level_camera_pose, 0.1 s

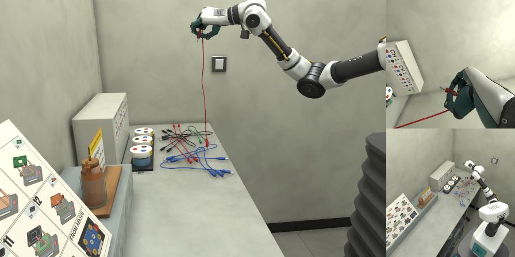R 16 11 1088, -51 59 63, -85 -43 -29, 0, tips 18 35 106, 19 54 108, 6 45 63, -10 43 56, -22 42 51. Base. Camera 512, 0 33 95, 100 0 0
R504503522449559563415457471000t500500500i500500500m500500500r500500500l500500500 B500500500

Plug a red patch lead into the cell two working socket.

R504496524446554565417454469000t502521487i505479483
